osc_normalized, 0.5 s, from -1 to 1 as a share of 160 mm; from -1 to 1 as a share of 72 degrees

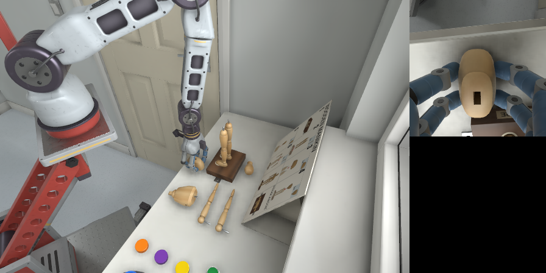R 516 -128 23, 0 -1 -100, 89 46 -1, 32, tips 18 -24 146, 18 23 146, -18 23 146, -18 -24 146. Base. Camera 255 -751 774, 33 66 -67, 86 -50 -7

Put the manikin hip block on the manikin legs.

[0.066, 0.011, 0.258, 0.014, 0.021, -0.140, 0.74, 0.000, 0.000, 0.000, 0.000, 0.000, 0.000, 0.000, 0.000, 0.000, 0.000, 0.000, 0.000, 0.000, 0.000, 0.000]
